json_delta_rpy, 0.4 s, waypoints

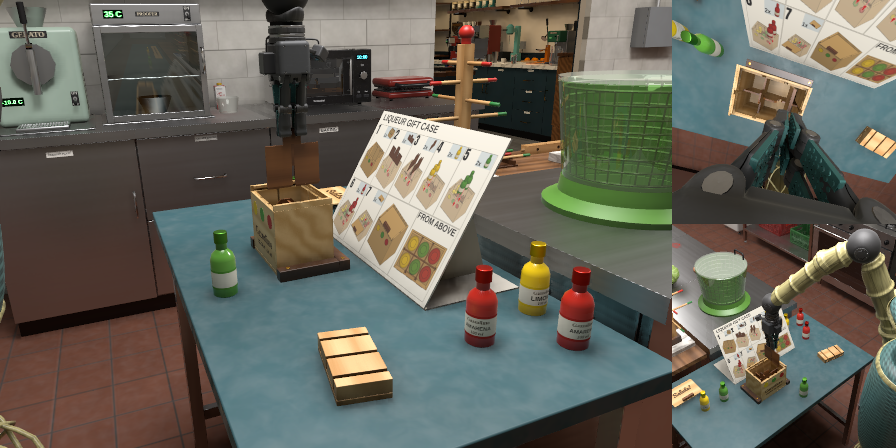R 636 -220 270, 0 0 -100, -52 -85 0, 3. Base. Camera -126 -859 417, 77 55 -32, 57 -82 -2

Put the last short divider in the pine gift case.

{"arm": {"position": {"x": 7.3, "y": 7.1, "z": 0.3}, "rotation": {"roll": 0.2, "pitch": -0.3, "yaw": 0.0}, "grip": 0.00}, "base": {"forward": 0.1, "left": 0.0, "turn_left": 0.0}}
